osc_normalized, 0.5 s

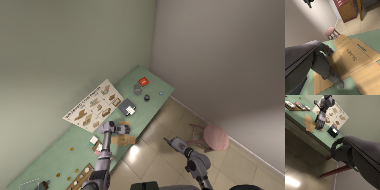R 161 -224 1021, 16 4 -99, 70 70 15, 0, tips 33 78 94, 26 110 121, 5 40 64, -11 38 58, -27 36 55. L 285 172 870, 0 -3 -100, 12 99 -3, 96, tips 16 11 123, 25 -101 126, 5 -100 125, -15 -96 122, -37 -91 108. Base. Camera 219 -5 1834, 40 -4 -91, -9 -100 0

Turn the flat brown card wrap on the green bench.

[0.000, 0.000, 0.000, 0.000, 0.000, 0.000, 1.00, 0.000, 0.000, 0.000, 0.000, 0.000, 0.000, 0.000, 0.000, 0.000, 0.000, 0.000, 0.000, 0.000, 0.000, 0.000, 0.032, -0.138, 0.001, 0.009, -0.003, -0.569, -0.67, -0.003, -0.008, -0.002, 0.000, 0.000, 0.000, 0.000, -0.002, -0.002, 0.000, 0.000, 0.000, 0.000, 0.000, 0.000, 0.000, 0.000, 0.000]
